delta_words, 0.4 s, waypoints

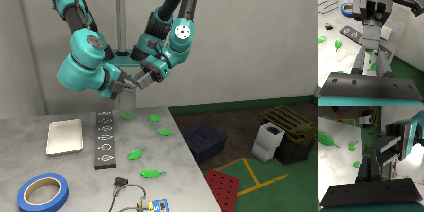R -82 345 707, 69 45 56, 39 -89 24, 5. L -53 340 734, -71 46 -54, -61 0 79, 28. Camera 504, 3 51 86, 100 -5 0

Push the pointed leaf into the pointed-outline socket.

R left 22 down 4 near 35 tipnear 16 ccw 7 tipleft 10 close 5 L right 24 down 5 away 15 tipaway 2 ccw 2 tipright 2
